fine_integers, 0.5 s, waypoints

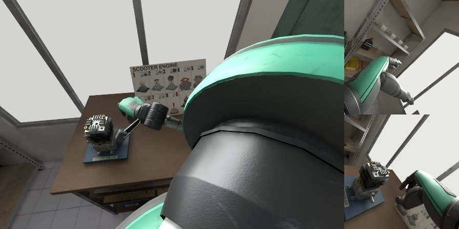R 411 -265 215, 42 -7 -91, 90 -13 42, 10, tips 15 28 124, 15 65 125, 6 43 74, -10 40 66, -21 39 60. L 402 387 520, 63 -77 -9, -78 -61 -14, 96, tips 15 12 123, 21 -106 124, 4 -106 125, -13 -107 122, -28 -104 102. Base. Head -54 48. Camera 47 -65 643, 39 -55 -74, -81 -58 0
41102,-26506,21482,21016,18173,3881,1047,1489,2839,12426,1540,6456,12548,640,4318,7406,-969,4040,6625,-2128,3903,5968,40156,38696,51973,17558,-9983,17114,9600,1503,1198,12309,2111,-10565,12424,397,-10619,12530,-1256,-10690,12154,-2813,-10437,10222,0,0,0,-9481,8297

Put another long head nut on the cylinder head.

29889,-41648,14280,21085,16673,1867,1093,1495,2777,12473,1451,6532,12598,635,4309,7406,-975,4049,6635,-2066,3902,5986,40169,38723,51958,17569,-9971,17113,9600,1501,1195,12310,2112,-10563,12425,397,-10616,12531,-1257,-10692,12153,-2814,-10436,10223,6,5,1,-9478,8296
